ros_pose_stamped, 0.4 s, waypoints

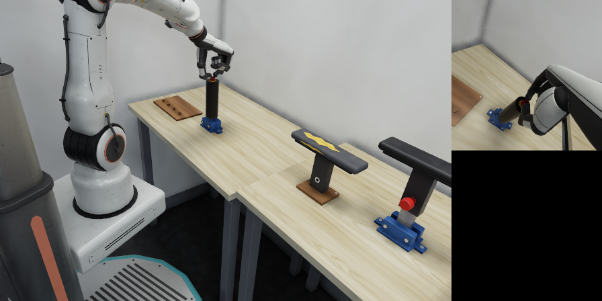R 643 67 952, 5 -1 -100, 97 -24 5, 2, tips 24 50 154, 26 82 157, 9 63 89, -14 61 80, -31 59 72. Base. Camera -379 -671 1424, 71 46 -53, 57 -82 4
pose: {position: {x: 0.6432, y: 0.0670, z: 0.9519}, orientation: {x: 0.787, y: 0.616, z: 0.019, w: 0.019}}
gripper: {position: 0.0015}
thumb: {thumb_x: 0.0245, thumb_y: 0.0500, thumb_z: 0.1543}
index: {index_x: 0.0257, index_y: 0.0821, index_z: 0.1572}
middle: {middle_x: 0.0088, middle_y: 0.0635, middle_z: 0.0892}
ring: {ring_x: -0.0141, ring_y: 0.0613, ring_z: 0.0796}
little: {little_x: -0.0313, little_y: 0.0588, little_z: 0.0722}
base: {forward: 0.0000, left: 0.0000, turn_left: 0.000}

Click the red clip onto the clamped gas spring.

pose: {position: {x: 0.6422, y: 0.0662, z: 0.9414}, orientation: {x: 0.788, y: 0.615, z: 0.014, w: 0.016}}
gripper: {position: 0.0000}
thumb: {thumb_x: 0.0265, thumb_y: 0.0717, thumb_z: 0.1439}
index: {index_x: 0.0297, index_y: 0.0600, index_z: 0.1448}
middle: {middle_x: 0.0088, middle_y: 0.0645, middle_z: 0.0882}
ring: {ring_x: -0.0143, ring_y: 0.0616, ring_z: 0.0794}
little: {little_x: -0.0313, little_y: 0.0598, little_z: 0.0722}
base: {forward: 0.0001, left: 0.0001, turn_left: 0.000}
